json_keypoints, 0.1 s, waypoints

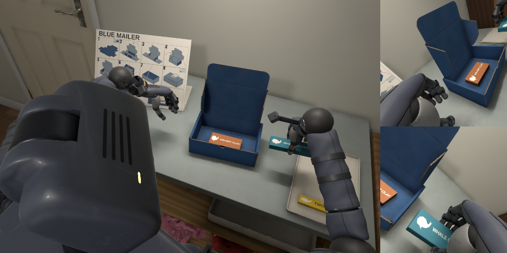R 634 -248 942, 1 0 -100, 99 13 1, 40, tips 15 15 124, 21 70 125, 4 70 125, -12 70 122, -28 67 109. L 611 180 938, -1 -29 -96, -87 47 -14, 33, tips 15 -23 125, 20 -71 126, 4 -71 125, -13 -71 121, -28 -74 110. Base. Camera -59 -184 1601, 67 28 -69, 40 -92 1
{"right": {"points": [633.4, -247.9, 1062.2, 604.6, -251.8, 942.0, 664.0, -243.8, 942.4], "thumb": [15.5, 15.2, 124.5], "index": [21.3, 70.4, 125.5], "middle": [3.7, 70.0, 125.4], "ring": [-12.4, 70.0, 121.6], "little": [-28.0, 66.6, 109.4]}, "left": {"points": [611.6, 214.9, 1052.8, 587.7, 192.3, 934.4, 634.3, 167.4, 941.7], "thumb": [15.3, -22.7, 124.5], "index": [20.5, -71.1, 125.7], "middle": [3.7, -70.9, 125.3], "ring": [-12.6, -71.4, 121.5], "little": [-28.0, -73.6, 109.5]}, "base": [0.0, 0.0, 0.000]}

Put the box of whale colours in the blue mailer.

{"right": {"points": [610.0, -131.2, 1063.0, 588.3, -135.9, 943.0, 632.2, -125.8, 943.1], "thumb": [14.0, 28.2, 122.5], "index": [21.2, 65.2, 124.3], "middle": [3.9, 65.9, 124.1], "ring": [-12.5, 68.3, 121.1], "little": [-27.9, 66.5, 109.4]}, "left": {"points": [612.1, 214.8, 1052.6, 588.2, 192.1, 934.2, 634.8, 167.3, 941.6], "thumb": [15.3, -22.9, 124.5], "index": [20.4, -71.3, 125.8], "middle": [3.8, -70.6, 125.5], "ring": [-12.6, -72.0, 121.2], "little": [-28.0, -73.8, 109.5]}, "base": [0.4, 0.0, 0.001]}
